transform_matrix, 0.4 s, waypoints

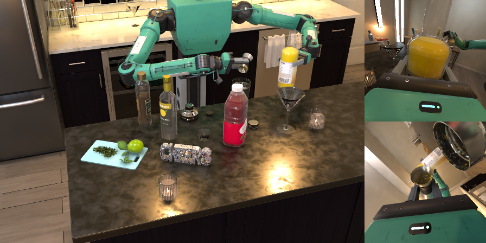R 567 64 247, 8 99 -9, -49 -4 -87, 29. L 575 287 227, 42 -91 0, -91 -42 0, 81. Base. Camera 2229 -715 1042, -82 23 -52, 28 96 -2
right matrix: 0.866 -0.493 0.081 0.567 -0.117 -0.042 0.992 0.064 -0.486 -0.869 -0.094 0.247; gripper: 0.029
left matrix: -0.001 -0.908 0.419 0.575 -0.004 -0.419 -0.908 0.287 1.000 -0.002 -0.004 0.227; gripper: 0.081
base: 0.000 0.000 0.000

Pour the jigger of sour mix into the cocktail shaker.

right matrix: 0.930 -0.354 0.104 0.573 -0.167 -0.154 0.974 0.058 -0.328 -0.923 -0.202 0.249; gripper: 0.000
left matrix: -0.003 -0.908 0.419 0.574 -0.004 -0.419 -0.908 0.286 1.000 -0.005 -0.003 0.229; gripper: 0.071
